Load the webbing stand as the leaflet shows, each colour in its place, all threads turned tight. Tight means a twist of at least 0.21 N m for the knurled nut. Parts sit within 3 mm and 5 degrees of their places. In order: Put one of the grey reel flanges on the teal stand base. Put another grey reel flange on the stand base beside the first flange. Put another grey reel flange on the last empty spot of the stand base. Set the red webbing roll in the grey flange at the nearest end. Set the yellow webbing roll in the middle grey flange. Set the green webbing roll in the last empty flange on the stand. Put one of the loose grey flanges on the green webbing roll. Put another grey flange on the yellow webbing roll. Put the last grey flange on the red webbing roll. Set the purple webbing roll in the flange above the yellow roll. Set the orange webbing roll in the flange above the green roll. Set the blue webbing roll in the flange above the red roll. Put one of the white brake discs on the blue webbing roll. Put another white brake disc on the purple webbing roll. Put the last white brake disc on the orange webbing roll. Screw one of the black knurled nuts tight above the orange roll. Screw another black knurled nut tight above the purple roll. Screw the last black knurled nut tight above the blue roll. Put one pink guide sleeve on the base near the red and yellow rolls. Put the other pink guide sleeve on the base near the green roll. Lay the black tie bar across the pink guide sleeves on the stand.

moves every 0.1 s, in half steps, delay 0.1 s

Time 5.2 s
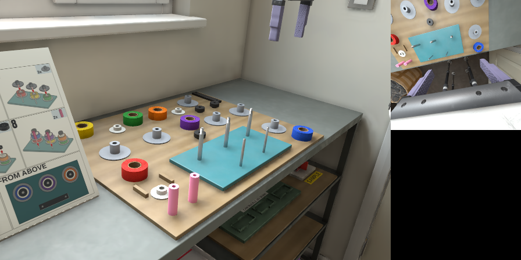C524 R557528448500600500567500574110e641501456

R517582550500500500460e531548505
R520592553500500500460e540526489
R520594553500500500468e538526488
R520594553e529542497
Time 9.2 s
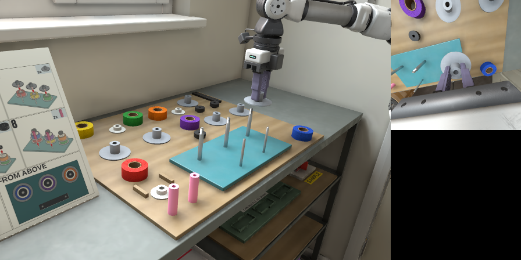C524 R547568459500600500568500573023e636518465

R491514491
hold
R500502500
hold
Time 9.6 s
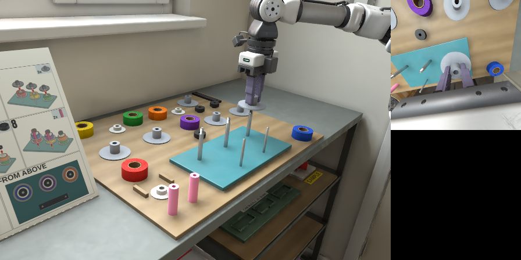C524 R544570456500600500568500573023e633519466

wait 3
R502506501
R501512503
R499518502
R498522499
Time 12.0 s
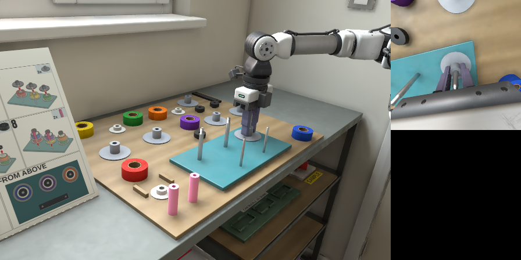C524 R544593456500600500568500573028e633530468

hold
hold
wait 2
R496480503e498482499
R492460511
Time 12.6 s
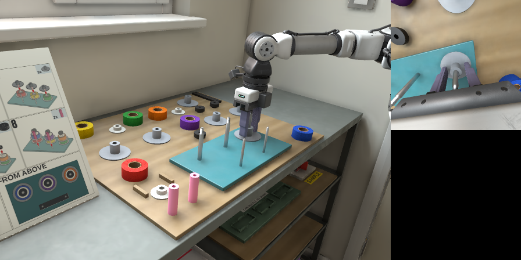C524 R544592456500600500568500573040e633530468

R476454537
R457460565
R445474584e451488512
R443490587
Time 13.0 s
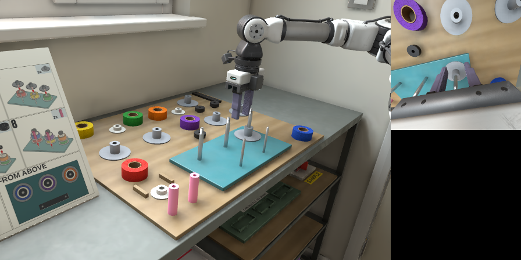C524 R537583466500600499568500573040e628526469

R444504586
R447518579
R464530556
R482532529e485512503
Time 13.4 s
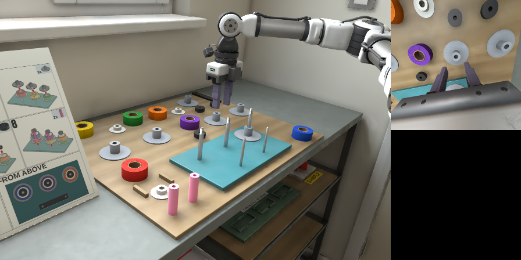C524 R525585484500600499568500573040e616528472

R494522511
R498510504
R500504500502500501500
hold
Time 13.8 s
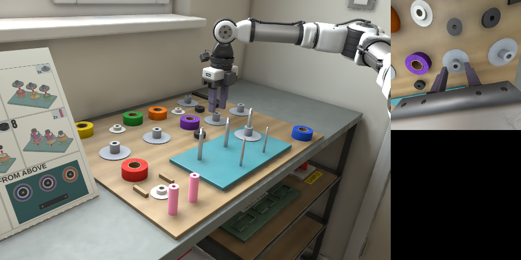C524 R524589486500600500568500573040e613530473

hold
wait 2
R500508500
R500518500500502500500
R500528500
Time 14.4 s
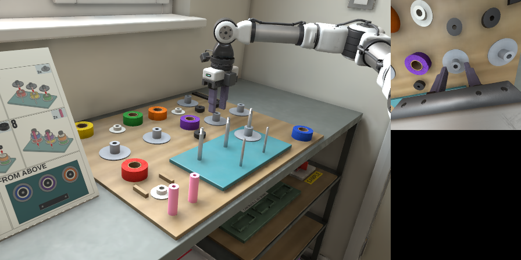C524 R524589486500600500568500573040e613530473

R499534497500500500473
R499524497
R500510500
hold
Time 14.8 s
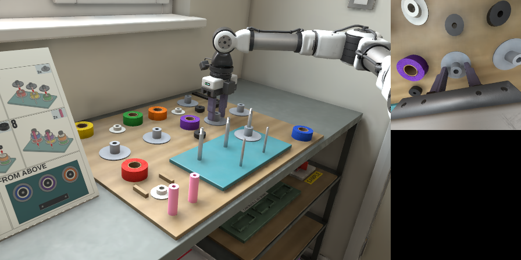C524 R524595486500600500568500573038e613533473

hold
hold
hold
R500484496
R500466487e504474497
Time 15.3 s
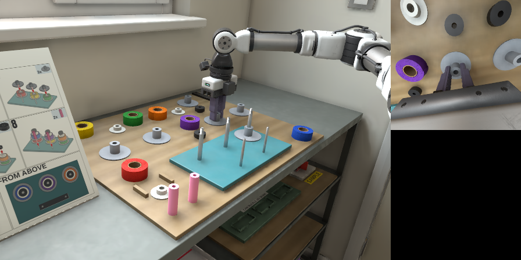C524 R524596486500600500568500573022e613533473

R502450465
R503442443
R504444428
R505448421
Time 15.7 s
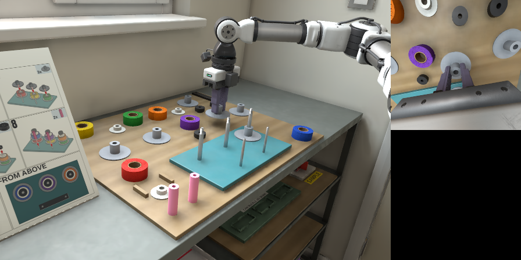C524 R524586478500600501568500573022e614527472

R507450418
R506454415e497466494
R505458412e492464494
R504462412e489470494
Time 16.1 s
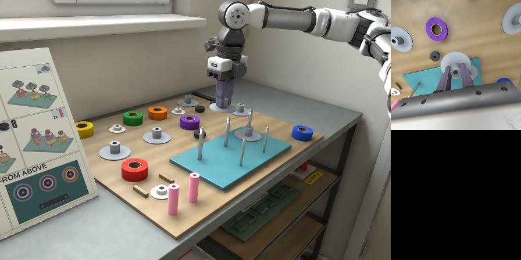C524 R526575461500600501568500573022e615521471

R504472414e485474494
R506482420e481484497
R504498441e485490499
R502512467e490502502
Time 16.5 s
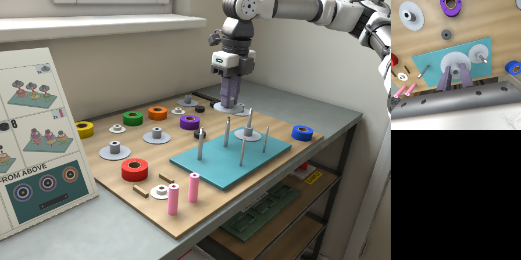C524 R527568442500600501568499573022e612515470

R500512487
R499506497
hold
hold
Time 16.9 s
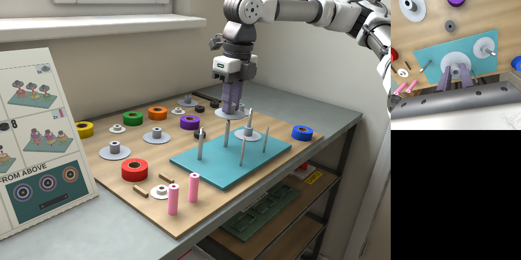C524 R527570437500600500568500573022e611515470

hold
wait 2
R500504500
R500510500
R500518500
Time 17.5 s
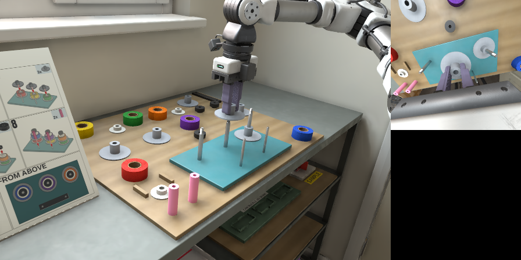C524 R527571437500600500568500573022e611516470

R500522500
R500524500
R500522500
R500514500
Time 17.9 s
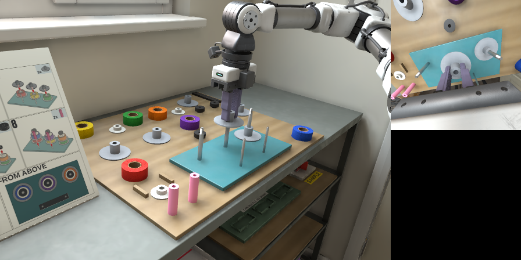C524 R527576437500600500568500573022e611518471

hold
hold
R500500500
R500502500
R500512500
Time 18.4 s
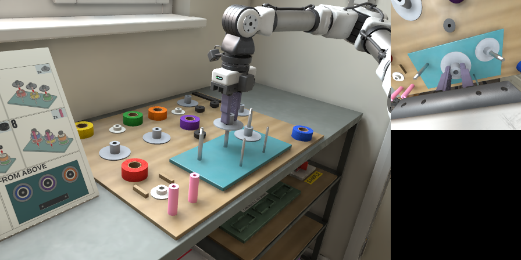C524 R527577437500600500568500573022e610519471

R500524500
R500538500e495512502
R500548500e496514503
R500552500
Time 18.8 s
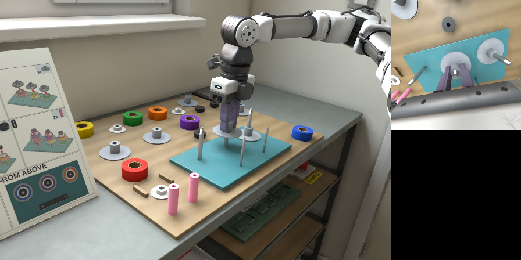C524 R527584437500600500568500573022e610521472

R500548500
R500532500
R500514500500500500518
R500506500
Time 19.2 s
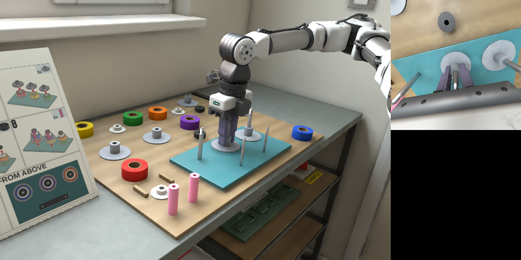C524 R527592437500600500568500573022e609526472

hold
hold
R500500500
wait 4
R500480500
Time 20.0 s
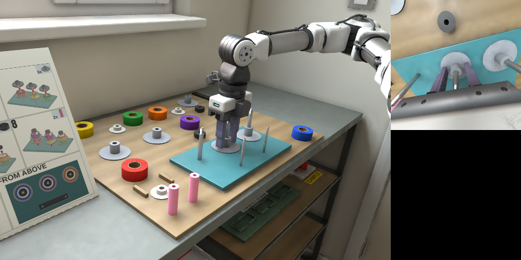C524 R527593437500600500568500573040e609526473

R499456502
R495432502e499462493
R486416504
R469410508
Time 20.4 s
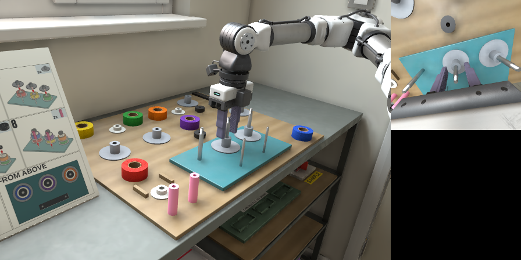C524 R526584438500600500568500573040e610522472

R451418512
R429448519e437470492
R413478524e422486493
R406508525e417506495
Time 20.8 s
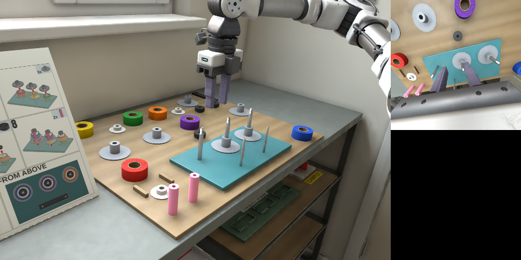C524 R516567440500600500568500573040e601514470

R406530525e418518493
R412548526
R418558523
R426566520
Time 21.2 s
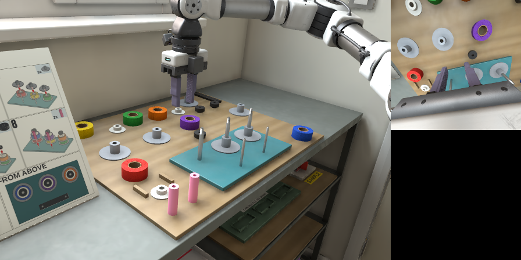C524 R496572446501600500568500573040e583517468

R439568518
R460558511e465528493
R481544506e486516497
R492524503
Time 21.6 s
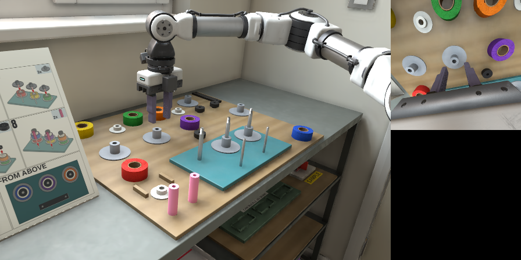C524 R484584449501600500568500573040e571525466

R497510501
R500502500
hold
hold
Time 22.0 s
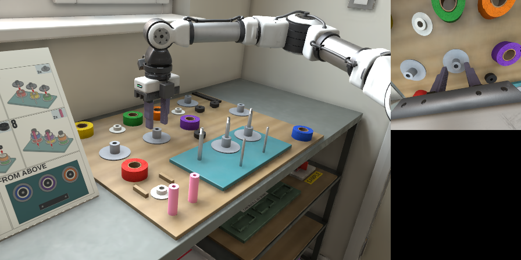C524 R482589450500600500568500573040e570527466

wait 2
R500508500500502500500
R500518500
R500530500
R500534500500500500473
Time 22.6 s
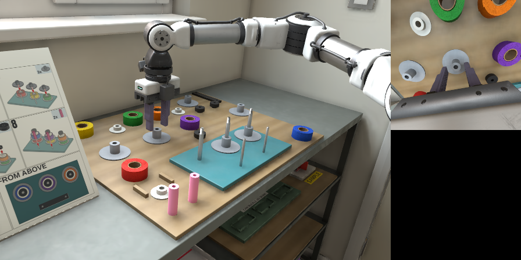C524 R482590450500600500569500572040e570528466

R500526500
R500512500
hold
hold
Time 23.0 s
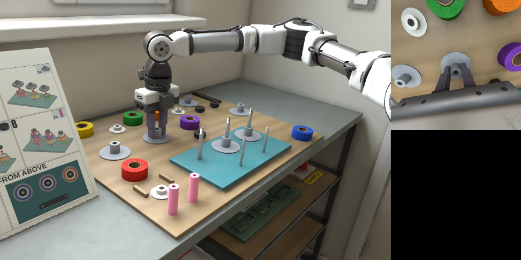C524 R482596450500600500569500572022e570531467

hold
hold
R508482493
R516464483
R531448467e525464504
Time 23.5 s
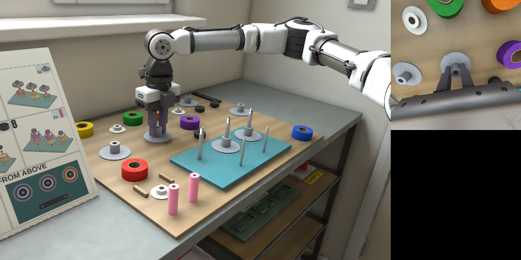C524 R483593449500600500569500572022e571530467

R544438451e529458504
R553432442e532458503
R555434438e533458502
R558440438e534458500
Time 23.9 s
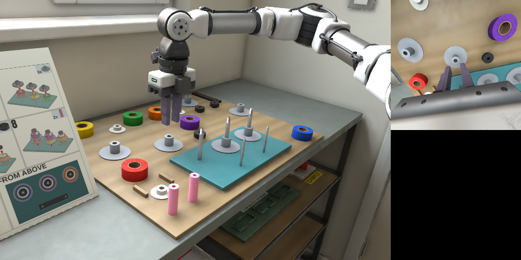C524 R493580438500600501569500572019e577522468

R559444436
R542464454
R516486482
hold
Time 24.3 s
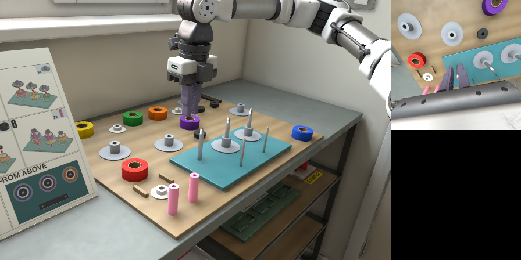C524 R503570427500600501569500572013e583514468

hold
R493510510500500500527
R482524522
R466538534
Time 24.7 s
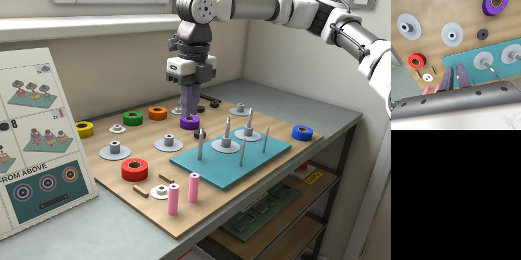C524 R502571428500600500569500572013e583515468

R457548543
R459556544e479528500
R465558540
R476546528
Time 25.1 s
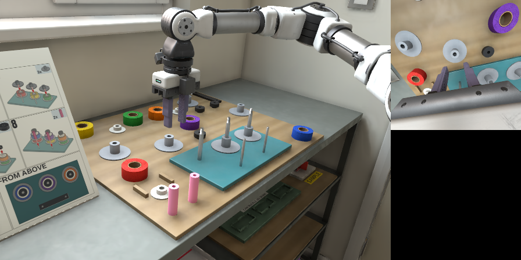C524 R493582437500600500569500572040e578521468

R486534513
R495518504
R499508502
R500502500
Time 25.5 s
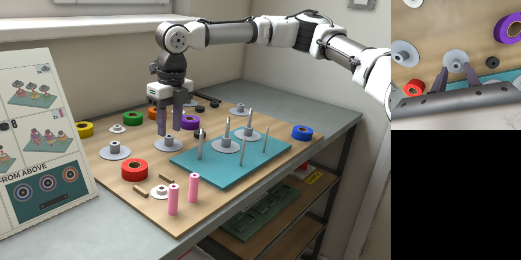C524 R491589440500600500569500572040e576525468

hold
hold
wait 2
R502508501500502500500
R502518501
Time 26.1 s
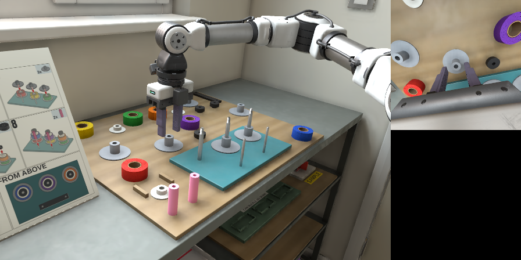C524 R491589440500600500569500572040e576526468

R500528500
R501534498500500500473
R501524498
R500510500
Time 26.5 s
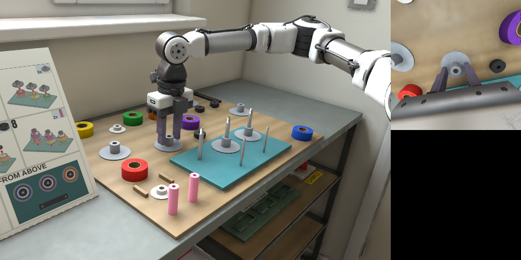C524 R491595440500600500570500572039e576529469

R500504500
R500502500e498496499
Re498496499
hold
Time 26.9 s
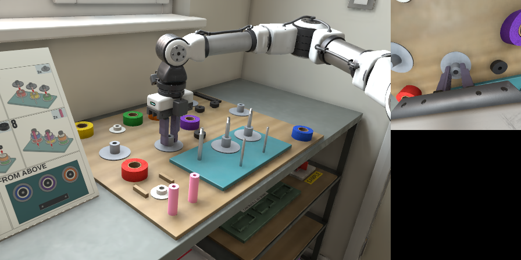C524 R491596440500600500570500572022e576529469

hold
hold
R501478498
R505452496
R516426483e513458498
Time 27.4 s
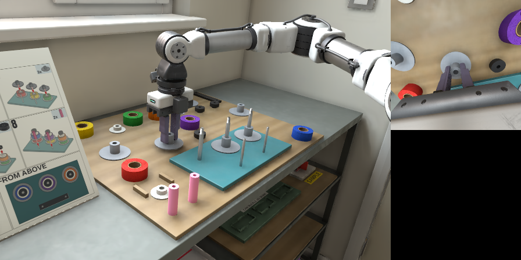C524 R491592440500600500570500572022e576528469

R527412469e520448497
R540412453e527446496
R552424444
R561442435
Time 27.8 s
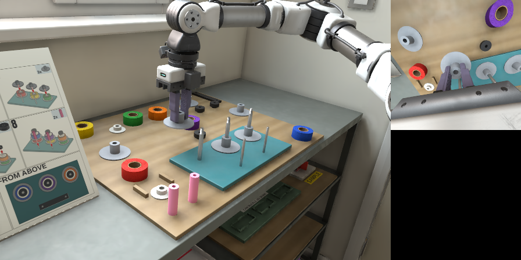C524 R498574432499600501570500572022e580518468

R562462433
R545490449e516486499
R527514471e508498502
R512518486e504502502
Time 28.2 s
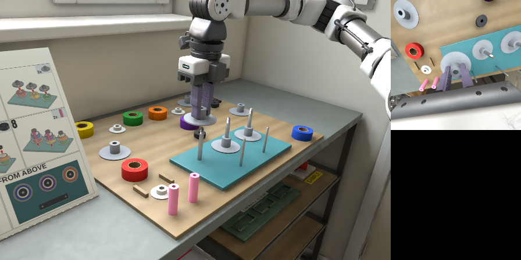C524 R509568420500600501570500572022e585512467

R503510495
hold
hold
hold
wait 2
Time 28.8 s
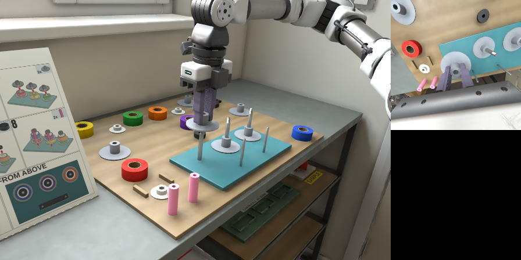C524 R510570419500600500570500572022e585513468

R500504500
R500510500
R500518500
R500522500
R500524500
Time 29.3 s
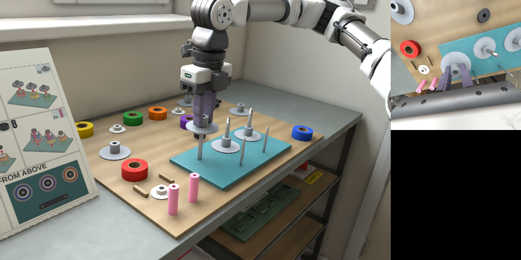C524 R510573419500600500570500572022e585514468

R500524500
R500514500
hold
hold
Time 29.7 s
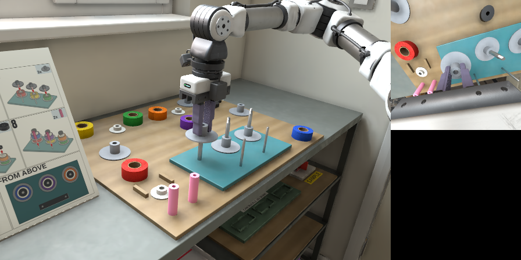C524 R510577419500600500570500572022e585516469

R500512500
R500526500
R500540500
R500548500
